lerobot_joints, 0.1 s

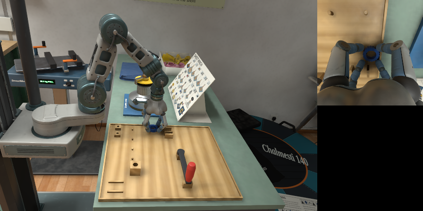R joints -14 1 11 132 -1 37 -32, 501 108 873, 0 1 -100, 70 71 1, 53, tips 0 -36 158, 36 0 157, 0 36 157, -36 0 157. Torso joints 578. Base. Camera 374 -851 1550, 13 86 -50, 99 -9 10
{"j1.pos": -13.8, "j2.pos": 1.0, "j3.pos": 11.1, "j4.pos": 131.5, "j5.pos": -0.8, "j6.pos": 37.2, "j7.pos": -31.9, "grip.pos": 33, "thumb_x.pos": 0.0, "thumb_y.pos": -36.3, "thumb_z.pos": 157.7, "index_x.pos": 36.2, "index_y.pos": 0.0, "index_z.pos": 157.1, "middle_x.pos": 0.0, "middle_y.pos": 36.2, "middle_z.pos": 157.1, "ring_x.pos": -36.0, "ring_y.pos": 0.0, "ring_z.pos": 157.2, "t1.pos": 577.8, "forward.pos": 0.0, "left.pos": 0.0, "turn_left.pos": 0.0}

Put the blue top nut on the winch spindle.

{"j1.pos": -14.0, "j2.pos": 0.9, "j3.pos": 11.7, "j4.pos": 131.6, "j5.pos": -0.3, "j6.pos": 36.7, "j7.pos": -31.9, "grip.pos": 27, "thumb_x.pos": 0.0, "thumb_y.pos": -30.4, "thumb_z.pos": 157.7, "index_x.pos": 32.1, "index_y.pos": 0.0, "index_z.pos": 157.2, "middle_x.pos": 0.0, "middle_y.pos": 32.2, "middle_z.pos": 157.2, "ring_x.pos": -32.0, "ring_y.pos": 0.0, "ring_z.pos": 157.2, "t1.pos": 577.2, "forward.pos": 0.2, "left.pos": 0.0, "turn_left.pos": 0.0}
